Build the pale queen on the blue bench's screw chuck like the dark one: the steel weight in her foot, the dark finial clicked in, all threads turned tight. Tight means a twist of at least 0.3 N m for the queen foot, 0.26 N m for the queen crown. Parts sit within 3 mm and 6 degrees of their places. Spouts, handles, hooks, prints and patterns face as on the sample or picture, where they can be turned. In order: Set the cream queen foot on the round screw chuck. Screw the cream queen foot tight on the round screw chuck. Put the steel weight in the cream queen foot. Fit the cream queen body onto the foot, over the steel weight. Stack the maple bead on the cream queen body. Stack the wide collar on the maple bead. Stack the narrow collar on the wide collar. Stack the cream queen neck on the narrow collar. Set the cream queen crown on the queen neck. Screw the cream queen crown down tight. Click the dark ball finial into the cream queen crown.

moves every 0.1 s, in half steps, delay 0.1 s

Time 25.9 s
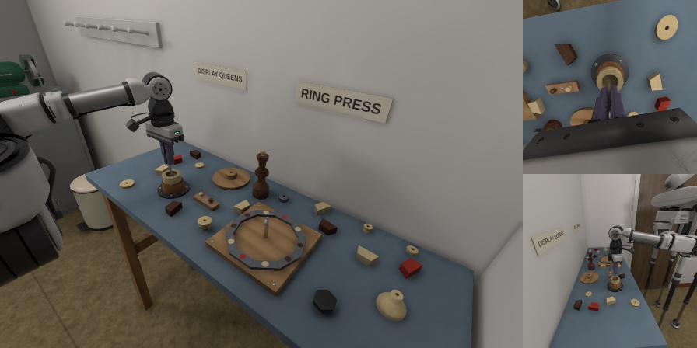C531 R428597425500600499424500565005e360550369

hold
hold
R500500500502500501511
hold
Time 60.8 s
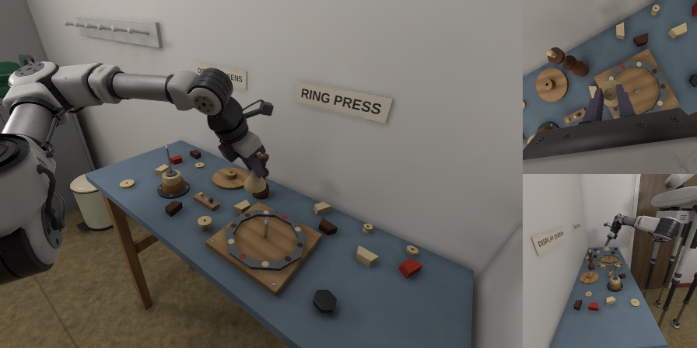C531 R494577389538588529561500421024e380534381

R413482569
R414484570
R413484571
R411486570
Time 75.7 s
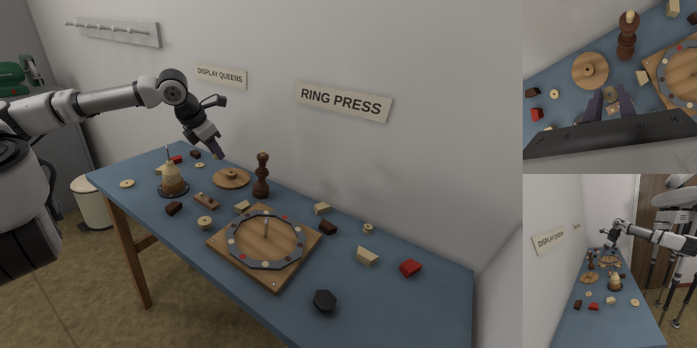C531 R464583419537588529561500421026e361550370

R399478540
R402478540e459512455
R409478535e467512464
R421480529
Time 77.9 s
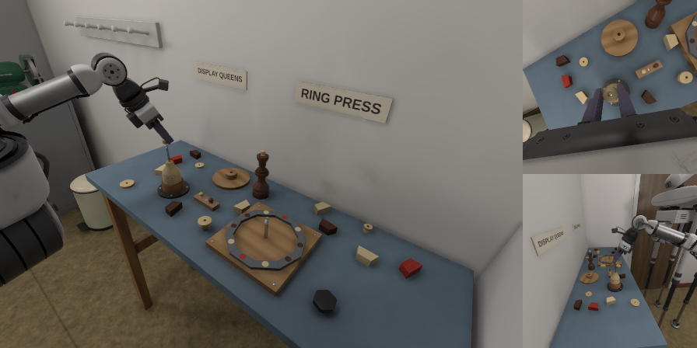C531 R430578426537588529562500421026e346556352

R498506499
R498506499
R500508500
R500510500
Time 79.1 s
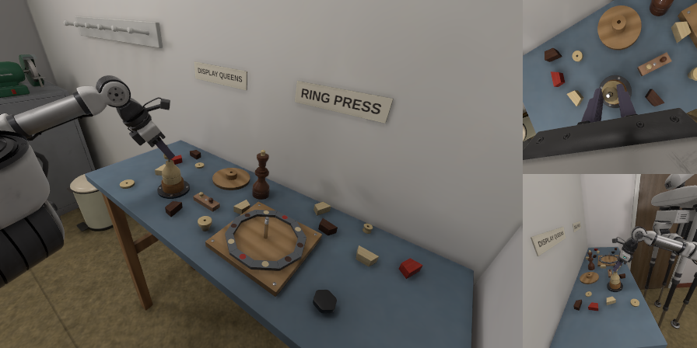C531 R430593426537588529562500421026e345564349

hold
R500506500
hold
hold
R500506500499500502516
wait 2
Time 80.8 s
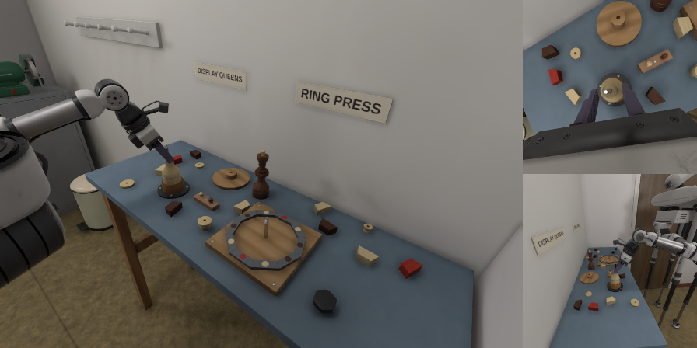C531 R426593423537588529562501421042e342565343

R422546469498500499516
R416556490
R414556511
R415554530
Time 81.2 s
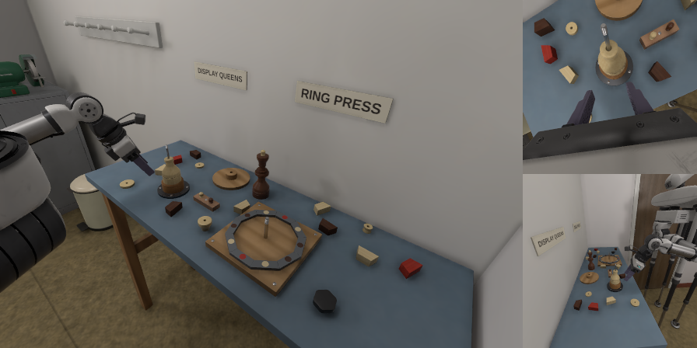C531 R410602418538588529562500421058e338573329

R418550539499500502504
R428544543e504524501
R441536540
R459524529502500501500
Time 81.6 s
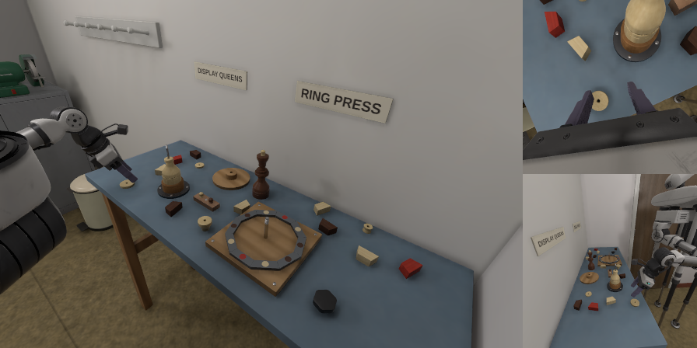C531 R394612426537588528561499421062e339577328

R475512519
R488504508
hold
R500500500
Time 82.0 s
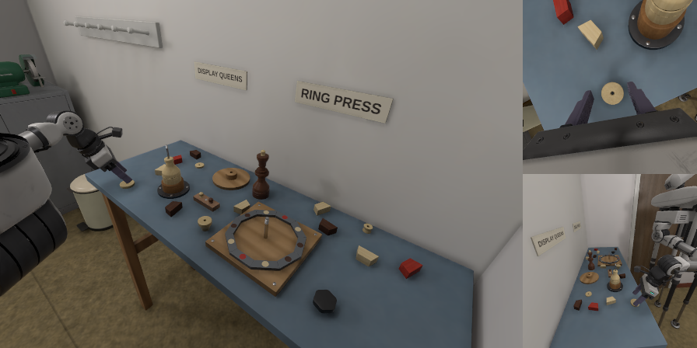C531 R389615429537588529561500421062e339578329

hold
R500502500
hold
hold
hold
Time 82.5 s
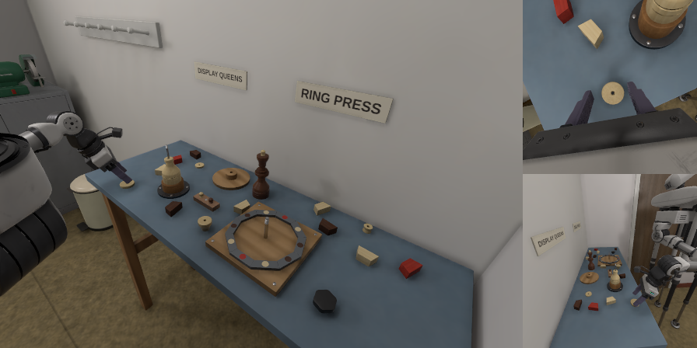C531 R389615429537588529562500421062e339578329

R501512498
R503524500
R503530500
R501530498
R501520498
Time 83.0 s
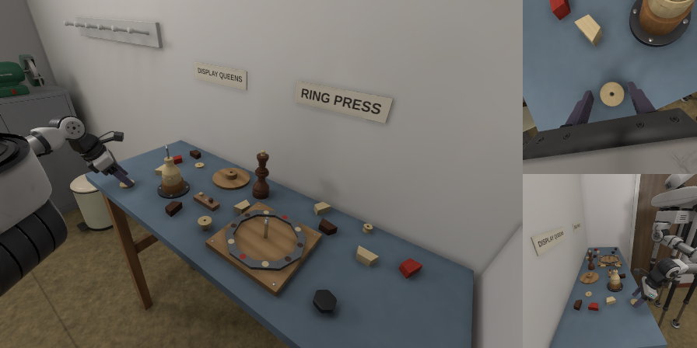C531 R389619429537588529561500421062e339581328

hold
hold
R500500500500500500460
R500500500500500500460
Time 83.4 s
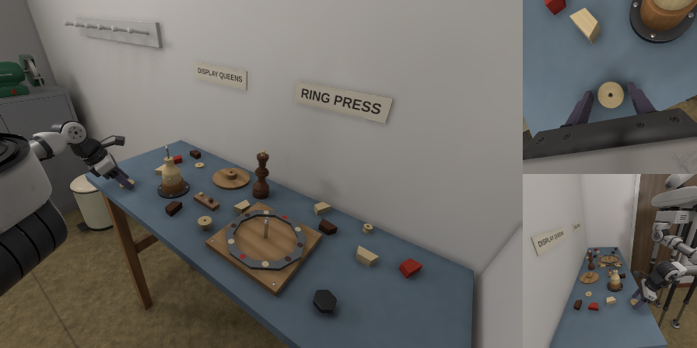C531 R389621429537588529562500421062e340581328

R500500500500500500460
R500498500500500500460
R500498500500500500490
R500500500500500500490
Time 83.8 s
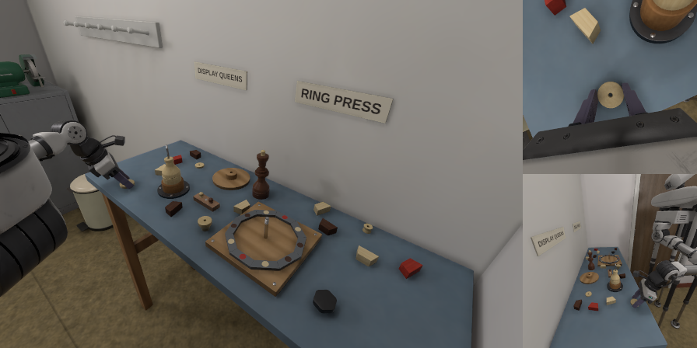C531 R389621429537588529562500421044e339581328

R500500500500500500490
hold
R500500500
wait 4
R501488498
R504474498
R517454495
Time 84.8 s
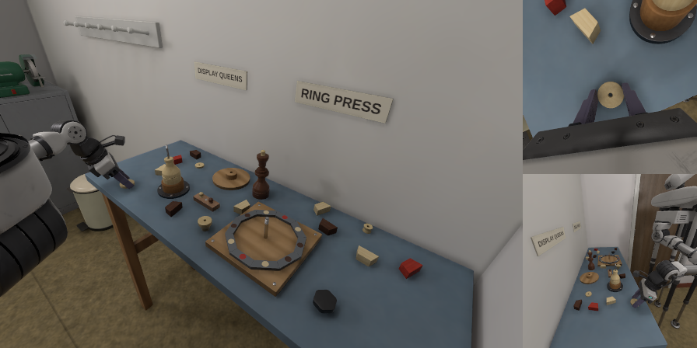C531 R390620429537588529562500421044e339580328

R532436492
R550424488
R564418484
R572418483
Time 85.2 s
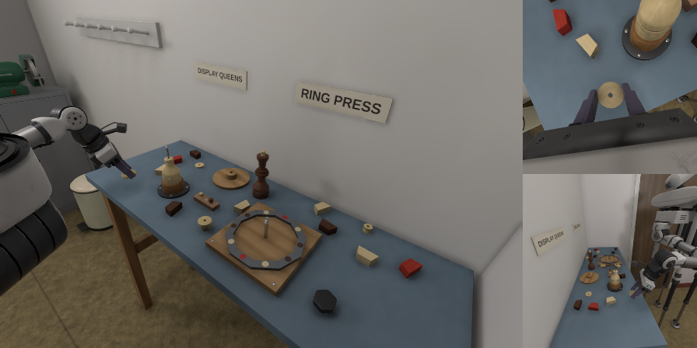C531 R397606427537588529562500421044e338572332

R573418482
R573418482
R570420482
R566428484
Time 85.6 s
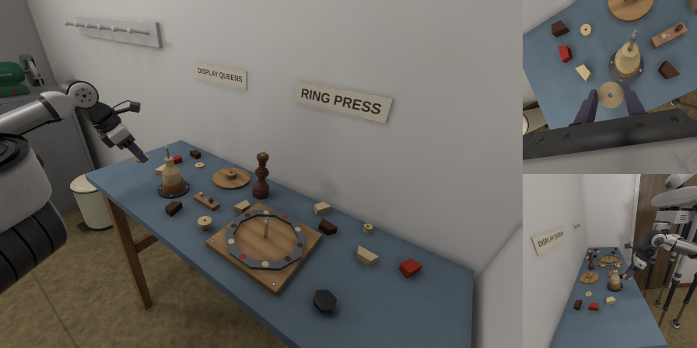C531 R412589424537588529562500421044e340561339

R558438485
R540454491
R525470494
R511486499
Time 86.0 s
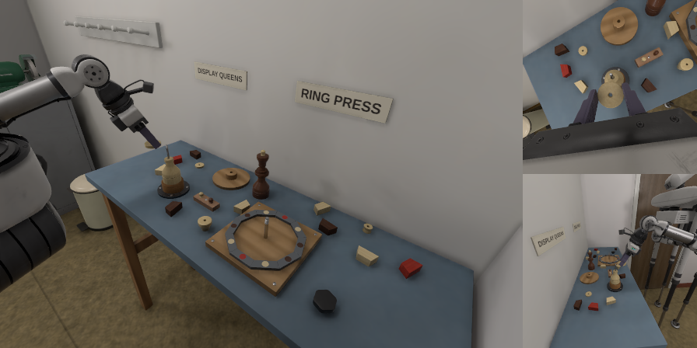C531 R423577421537588529562500421044e342554345

R503496500
hold
hold
R500502500
hold
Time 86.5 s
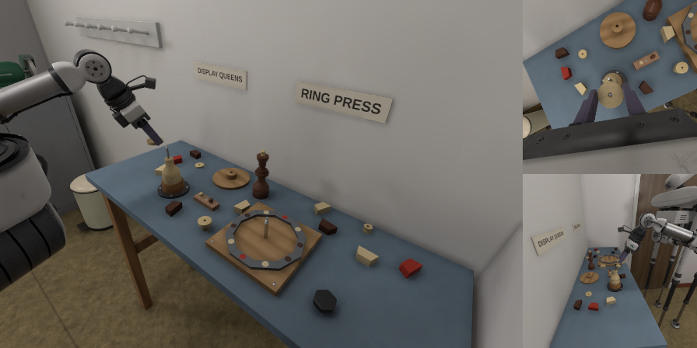C531 R424576421537588529562500421044e342554345

hold
hold
R505502504
R511504509
R519506515
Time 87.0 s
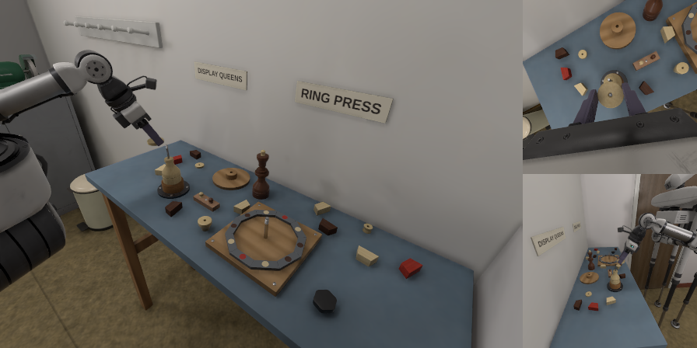C531 R425577422537588529562500421044e343554346

R524506519
R522506517
R518506512
R511506506
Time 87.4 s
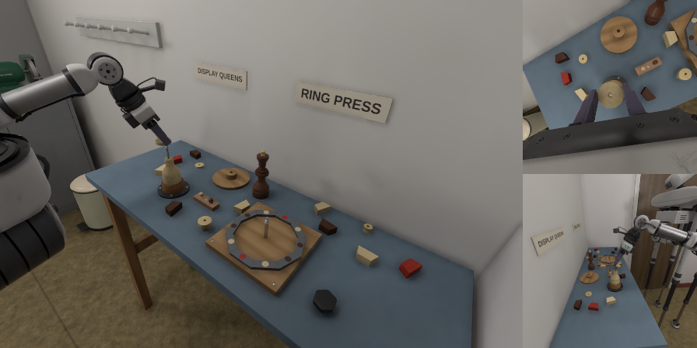C531 R429578425537588529562500421044e345554350

R505506504
R502506501
R502506501
R500508500
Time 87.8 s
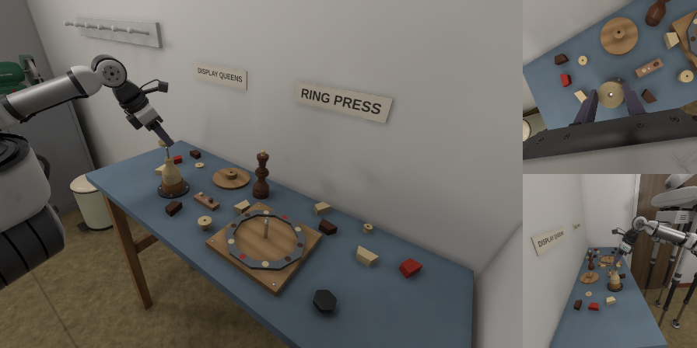C531 R430579426537588529562500421044e346554351

R500510500
R500512500
R500514500
R500520500
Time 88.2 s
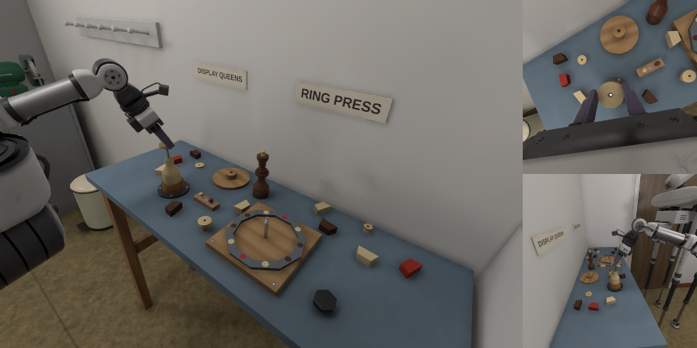C531 R430582426537588529562500421044e345555351

R500526500
R500536500
R500542500
R497536500
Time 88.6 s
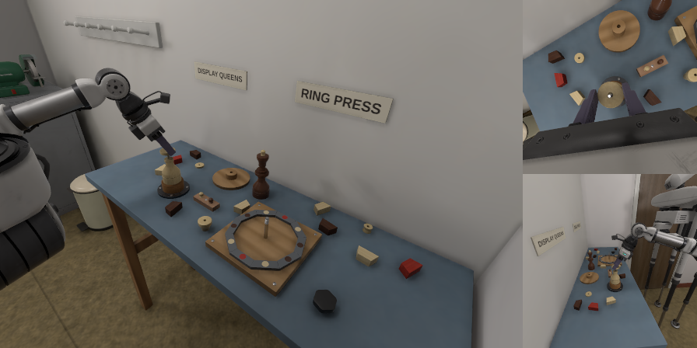C531 R430589426537588529562500421043e345559350

R497524500
R500512500
hold
hold
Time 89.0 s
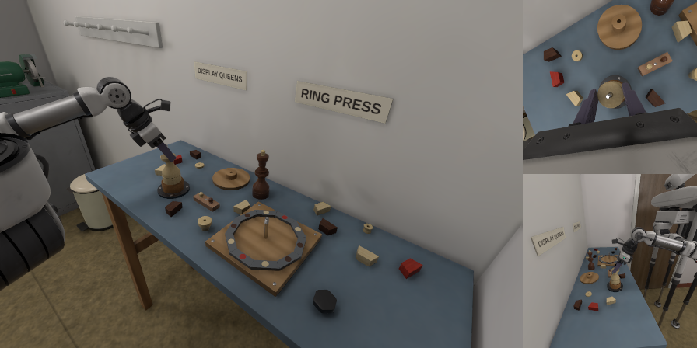C531 R430591426537588529562500421043e345561349

R500504500500500500515
hold
hold
hold
hold
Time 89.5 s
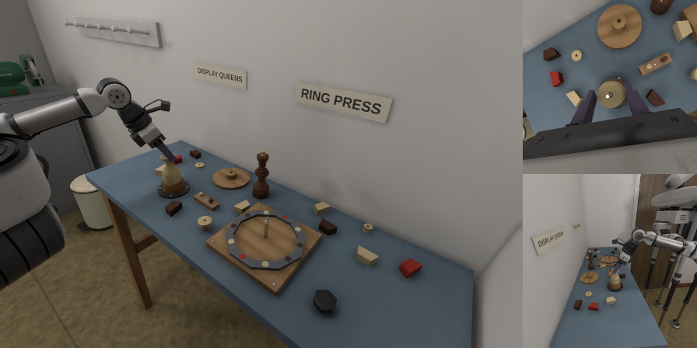C531 R430592426537588529562500421058e345561349

hold
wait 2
R500490503
R504480508500500500497
R511478531
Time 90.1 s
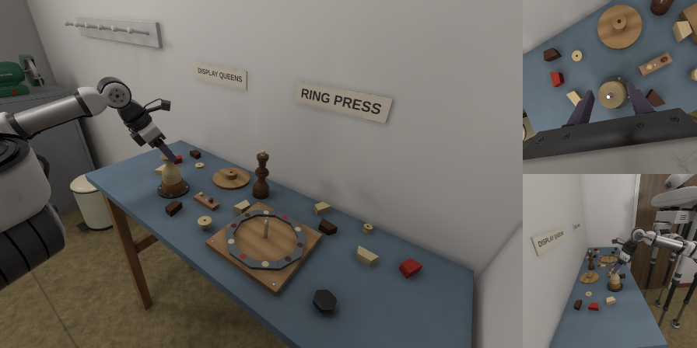C531 R430590426537588529562500421058e345560350

R519484556
R528506578e542502559
R532528589
R530550588
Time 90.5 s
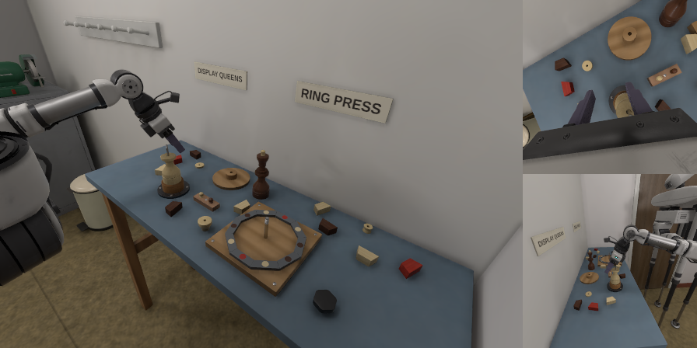C531 R435590441537588529561500421055e353559361

R527562582500500500497
R525570578
R524574573
R520570565
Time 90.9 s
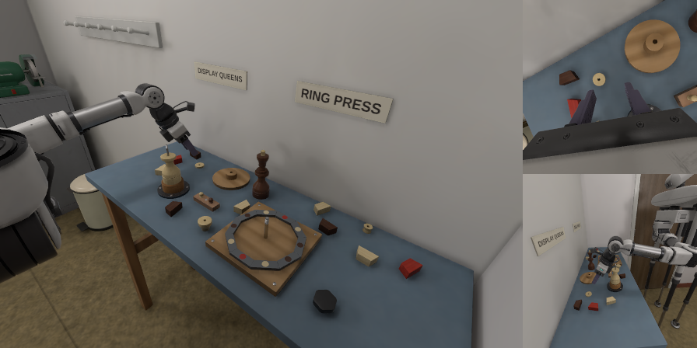C531 R440604458537588528561499421052e363565371

R516560554
R511542537
R508526522
R504512511
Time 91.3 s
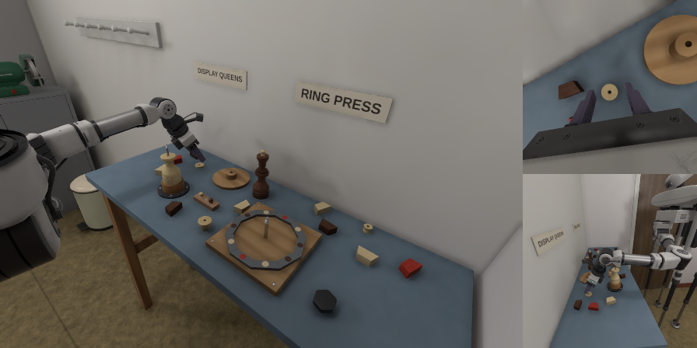C531 R443614466537588528561500421052e370568376

hold
hold
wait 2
R500502500
hold
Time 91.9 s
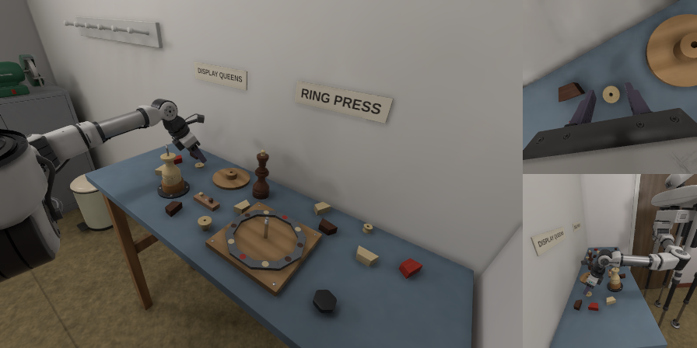C531 R443614466537588529561500421052e370569376

hold
hold
R497506500
R497512500
R497524500
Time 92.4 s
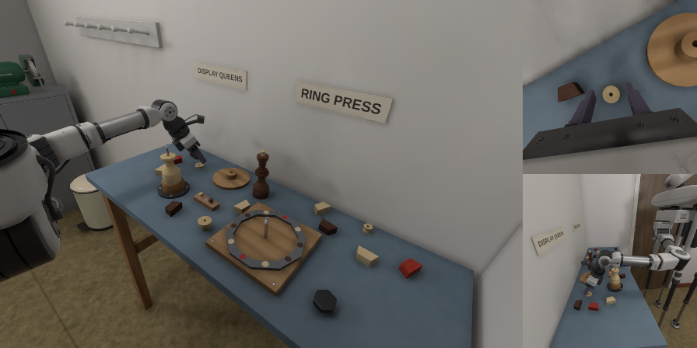C531 R442616466537588529561500421052e370569376

R499530502
R499526502
R500518500
hold
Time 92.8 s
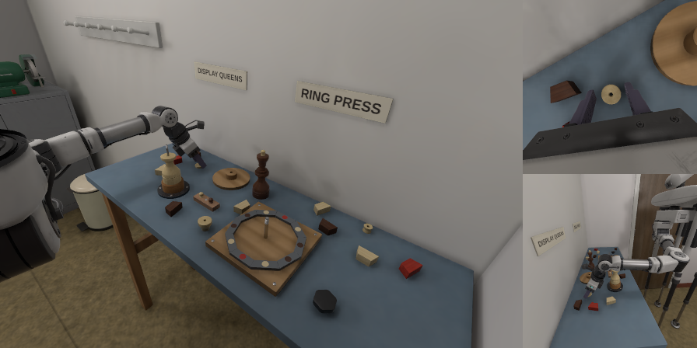C531 R442621467537588529561500421052e370572376

hold
hold
R500500500500500500460
R500500500500500500460
R500500500500500500460
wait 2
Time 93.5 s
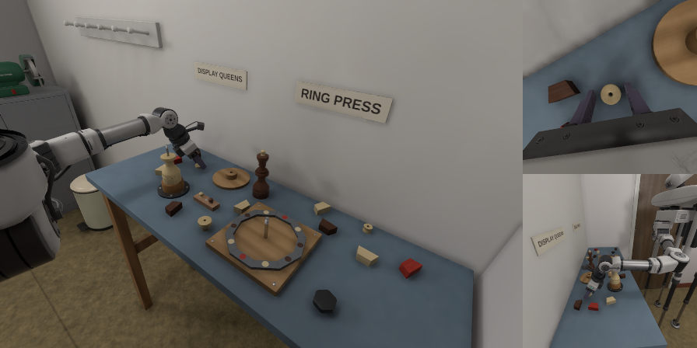C531 R442621467537588529561500421050e370572376

R500500500500500500460
R500500500500500500490
R500500500500500500490
R500500500500500500490
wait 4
R500488500
R499474494
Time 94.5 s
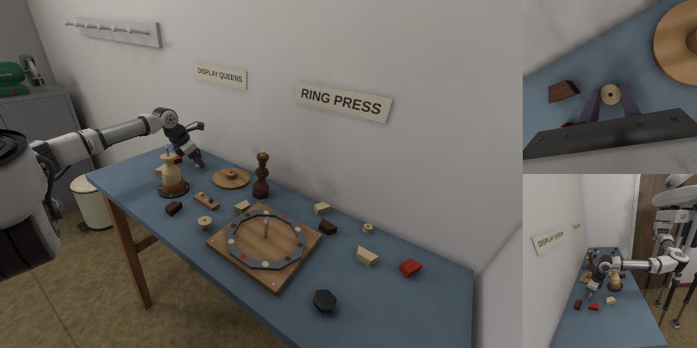C531 R442621467537588529561500421034e370572376

R496452482
R493434467
R488422447
R485420432
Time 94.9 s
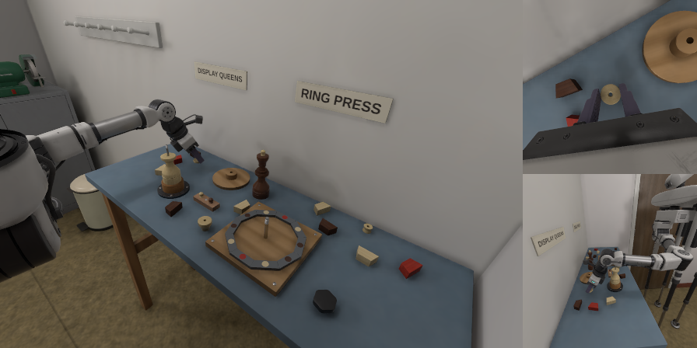C531 R441610462537588529562500421034e365566373

R486420425
R487420423
R487418423
R486420425
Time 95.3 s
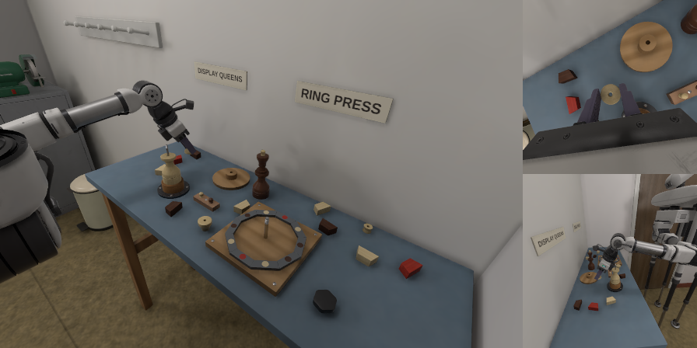C531 R439593446537588529562500421034e356558364

R486426430
R489436440
R492454458
R494470475
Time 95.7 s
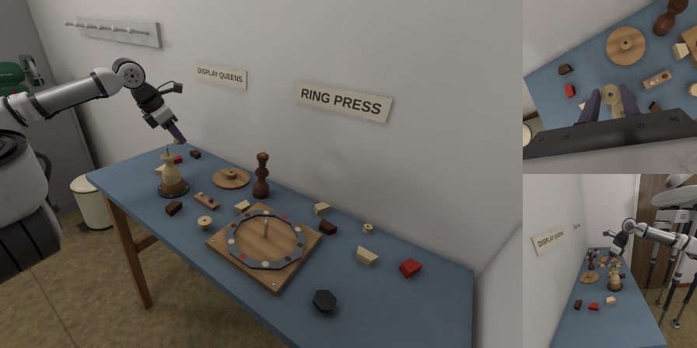C531 R436578433537588529562500421034e350552358

R499486489
hold
hold
R500502500
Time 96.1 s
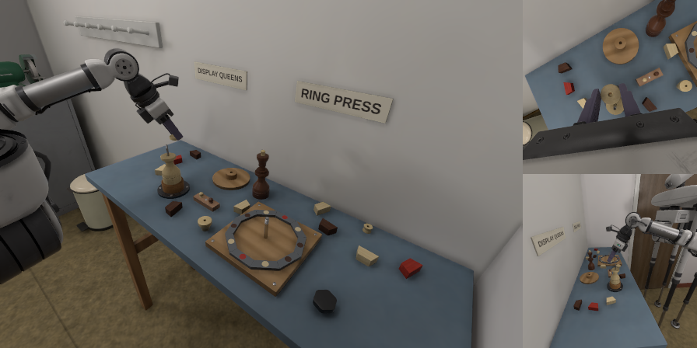C531 R436576430537588529561500421034e350551357

hold
hold
hold
R494502495
R486504492
